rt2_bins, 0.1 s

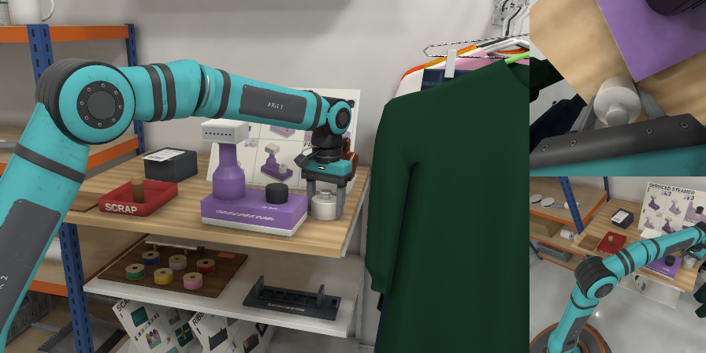R 923 -119 21, -1 0 -100, -11 99 0, 65. Camera 30 -729 443, 71 64 -30, 67 -75 -1

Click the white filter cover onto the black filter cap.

0 126 125 145 128 129 130 128
